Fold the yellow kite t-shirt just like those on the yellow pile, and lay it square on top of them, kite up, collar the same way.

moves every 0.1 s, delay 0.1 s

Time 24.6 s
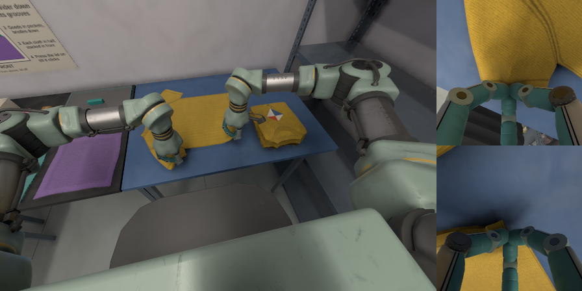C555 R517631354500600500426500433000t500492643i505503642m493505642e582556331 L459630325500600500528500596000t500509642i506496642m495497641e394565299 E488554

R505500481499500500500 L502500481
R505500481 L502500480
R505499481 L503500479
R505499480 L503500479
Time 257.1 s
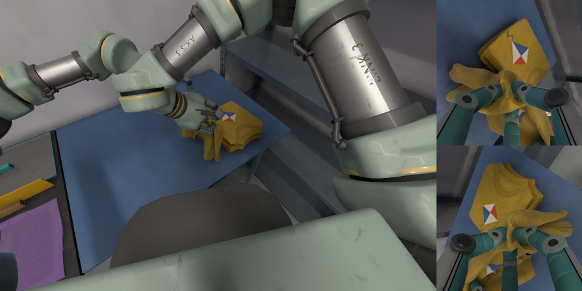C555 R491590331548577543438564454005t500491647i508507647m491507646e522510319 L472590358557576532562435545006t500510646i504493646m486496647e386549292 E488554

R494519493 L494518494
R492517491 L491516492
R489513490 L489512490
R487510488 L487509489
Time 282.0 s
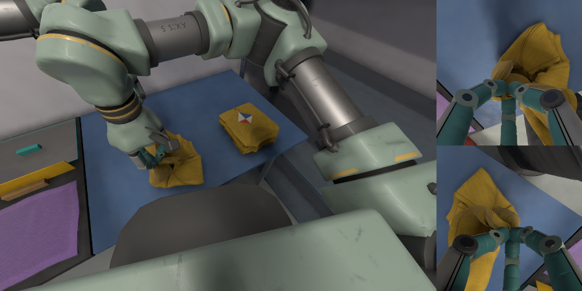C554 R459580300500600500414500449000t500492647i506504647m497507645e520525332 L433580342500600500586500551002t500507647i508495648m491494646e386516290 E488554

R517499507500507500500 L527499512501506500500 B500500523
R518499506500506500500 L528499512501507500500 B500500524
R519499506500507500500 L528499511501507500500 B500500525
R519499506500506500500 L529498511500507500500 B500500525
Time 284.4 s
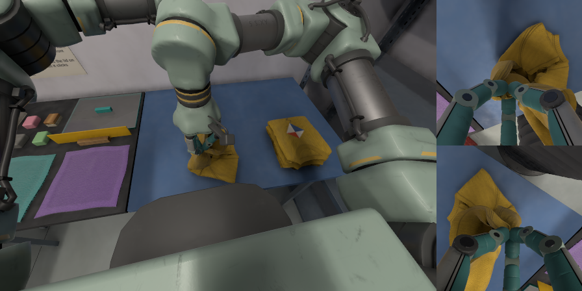C555 R489583308500600500402500482000t500492647i506504647m497507645e552532336 L480584355500600500598500518002t500507647i509495648m491494646e428520308 E488554

hold
hold
hold
R495499498 L495499499
R489499498 L489500499
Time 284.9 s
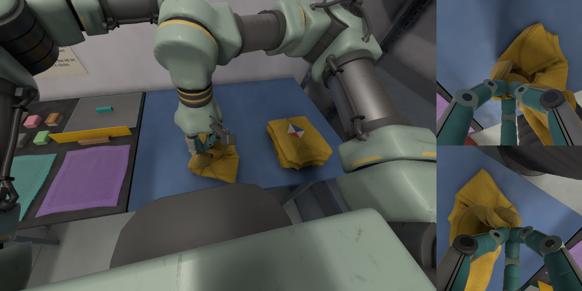C555 R490584308500600500402500483000t500492647i506504647m497507645e553532336 L481583355500600500598500518002t500507647i509495648m491494646e429520308 E488554

R484500498 L483500499
R480500497 L480500499
R478501497 L478500498
R476501497 L476501499
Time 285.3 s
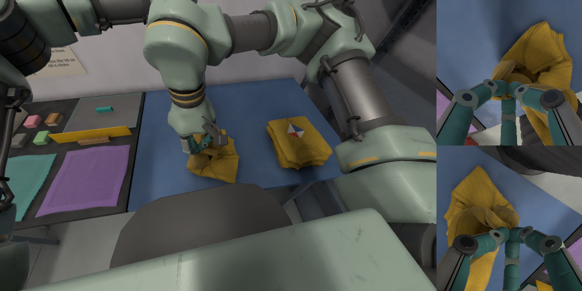C555 R486584307500600500402500483000t500492647i506504647m497507645e549532336 L477584355500600500598500518002t500507647i509495648m491494646e425520307 E488554

R474502497 L474502499
R473503497 L473503499
R472505497 L472505499
R471506498 L471506499
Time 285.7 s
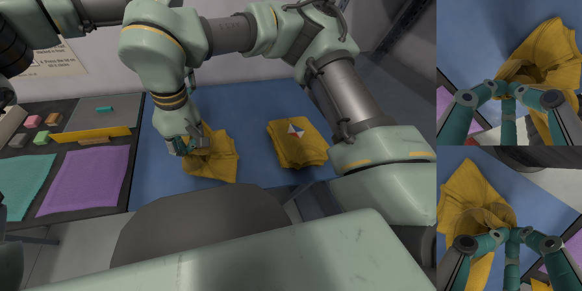C555 R478585307500600500402500483000t500492647i506504647m497507645e541532335 L469585355500600500598500518002t500507647i509495648m491494646e419520305 E488554

R471508498 L471509500
R471511498 L471511500
R471514498 L471514500
R472517499 L472517500
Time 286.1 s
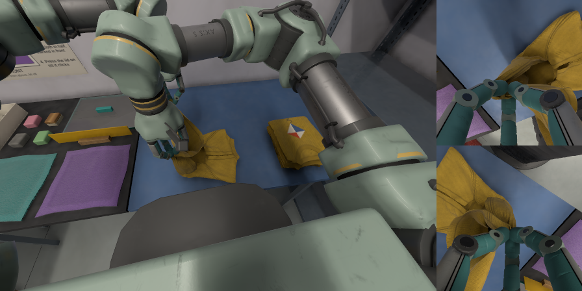C555 R470587307500600500402500483000t500492647i506504647m497507645e532533334 L461587356500600500598500518002t500507647i509495648m491494646e413522303 E488554

R472519500 L472519500
R473521500 L473521500
R474524500 L474524500
R475525500 L475526501
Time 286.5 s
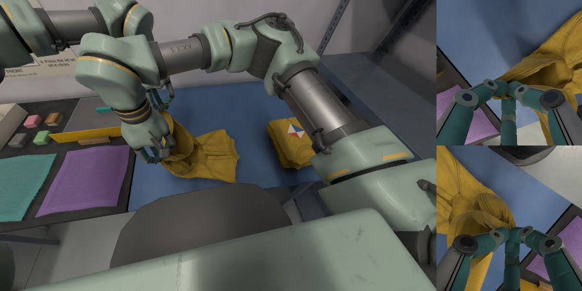C555 R460594306501600500402501483000t500492647i506504647m497507645e524537332 L451594356500600500598500518002t500507647i509495648m491494646e406526302 E488554

R476527500 L476527500
R477528500 L477527500
R478528500 L478527500
R479528500 L479527500
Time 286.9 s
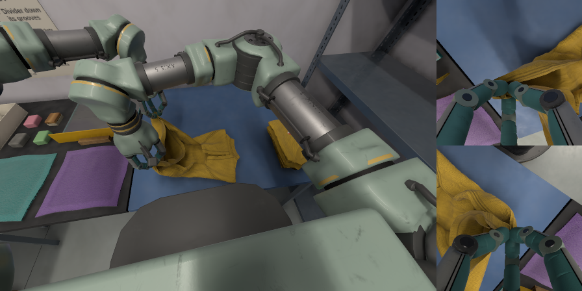C555 R451602307501600500402500483000t500492647i506504647m497507645e517543330 L443602356500600500598500518002t500507647i509495648m491494646e401531300 E488554

R479527499 L479527500
R481527499 L480527499
R482526498 L482526499
R484526498 L484526499
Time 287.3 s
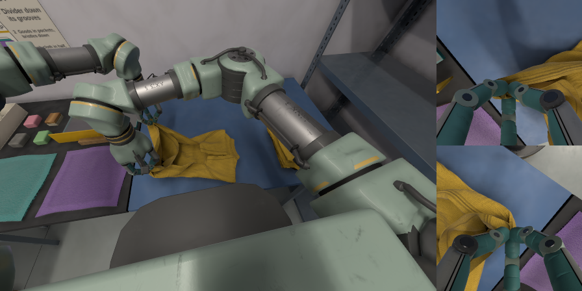C555 R445611307501600500402501483000t500492647i506504647m497507645e511549327 L436611357500600500598500518002t500507647i509495648m491494646e397537299 E488554

R485525499 L486525499
R487524499501500501500 L487524499
R489523499 L489523499
R491522499 L490522498
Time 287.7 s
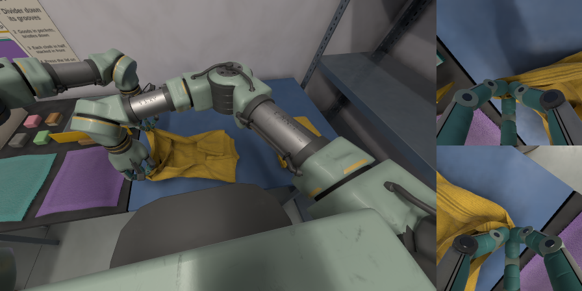C555 R440619307500600500402500482000t500492647i506504647m497507645e506555325 L431619357500600500598500518002t500507647i509495648m491494646e395542298 E488554

R492521499 L492521498
R494520499 L494519498
R495517499 L495517499
R497515499 L496514499
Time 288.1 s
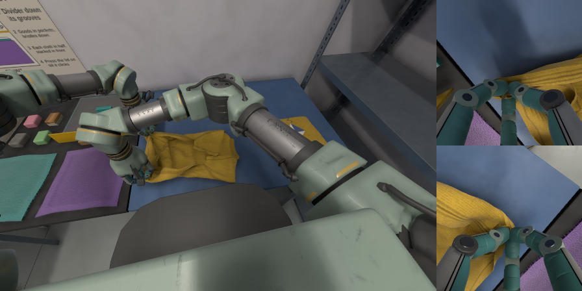C555 R436627307500600500402500483000t500492647i506504647m497507645e504560323 L428627356500600500598500518002t500507647i509495648m491494646e394547298 E488554

R498510499 L498510499
hold
hold
hold
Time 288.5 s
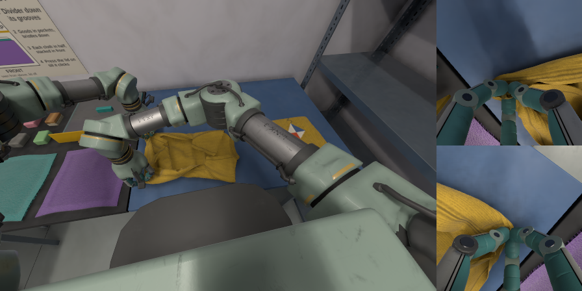C555 R435632307500600500402500482000t500492647i506504647m497507645e503563322 L426632356500600500598500518002t500507647i509495648m491494646e394549298 E488554

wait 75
R502497499
Rt500523485i474484478m522483481
R501495499t500507494i491494491m506493493
R501494499t500499498i501500498m497498500
